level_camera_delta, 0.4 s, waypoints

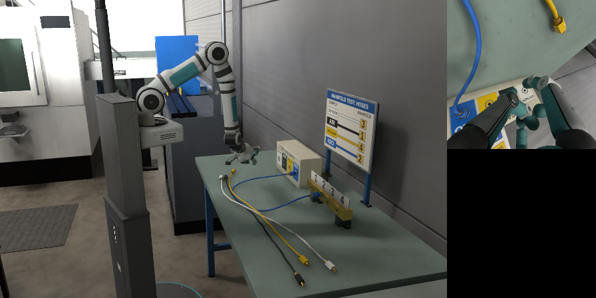R 131 667 1873, 39 69 61, 36 -72 59, 38, tips 0 28 100, 16 -5 146, 16 21 108, -16 22 108, -16 -5 147. Base. Camera 776, -1 30 95, 100 2 0

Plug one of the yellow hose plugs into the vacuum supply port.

R394537560494465503500t500500500i500500500m499500500r499500500l500500500 B500500500
